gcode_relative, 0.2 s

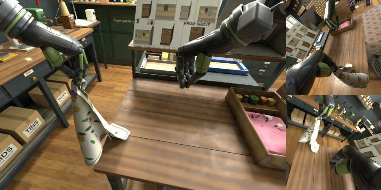R 389 -89 341, 1 0 -100, 67 75 0, 0, tips 13 43 123, 21 51 126, 4 51 126, -12 51 122, -28 53 109. L 394 198 343, 1 0 -100, -44 90 -1, 0, tips 13 -54 120, 22 -47 124, 1 -54 128, -13 -47 122, -28 -49 109. Base. Head 0 40. Camera 107 26 537, 76 -1 -64, 0 -100 2

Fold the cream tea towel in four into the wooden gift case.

G4 P0
